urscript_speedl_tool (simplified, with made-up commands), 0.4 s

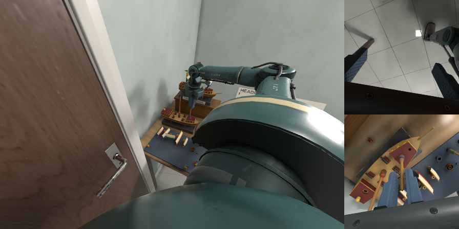R 117 418 560, 0 100 -1, 58 0 -82, 14. L -315 546 -375, 0 100 -2, 66 1 75, 110. Base. Head -49 41. Camera 622, 0 66 75, 100 0 0

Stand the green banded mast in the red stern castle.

right: speedl(in_tool([0.000, 0.000, -0.030, 0.00, 0.00, 0.00]), a=5)
right: rq_move(223)
left: speedl(in_tool([0.000, 0.000, 0.000, 0.00, 0.00, 0.00]), a=5)
left: rq_move(0)
set_base([0.000, 0.000, 0.000])
set_head([0.00, 0.00])
